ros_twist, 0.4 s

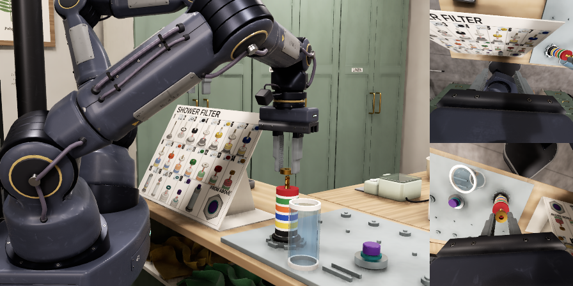R 459 67 175, 0 0 -100, -82 57 0, 26. L 268 300 324, 0 0 -100, 58 -82 0, 59. Base. Camera 324 -890 365, -1 99 -15, 100 1 0

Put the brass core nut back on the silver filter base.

right_twist: {linear: {x: -0.001, y: 0.000, z: -0.019}, angular: {x: 0.00, y: 0.00, z: 0.00}}
right_gripper: {position: 0.000}
left_twist: {linear: {x: 0.000, y: 0.000, z: 0.000}, angular: {x: 0.00, y: 0.00, z: 0.00}}
left_gripper: {position: 0.059}
cmd_vel: {linear: {x: 0.000, y: 0.000}, angular: {z: 0.000}}
